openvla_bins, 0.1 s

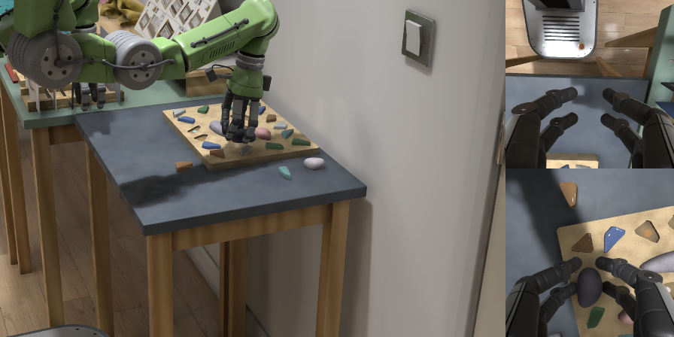R -37 -77 1825, -20 91 36, -25 -40 88, 15, tips 18 -16 145, 18 15 144, -18 23 146, -18 -23 146. L -377 -157 1948, 0 90 43, -40 -39 83, 30, tips 18 23 147, 18 -23 146, -18 -23 147, -18 23 146. Base. Camera 757, 2 -91 -42

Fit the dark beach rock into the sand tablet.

127 119 148 127 141 134 30 128 128 128 128 128 128 128 128 128 128 128 128 128 128 128 128 128 128 60 128 128 128 128 128 128 128 128 128 128 128 128 128 128 128
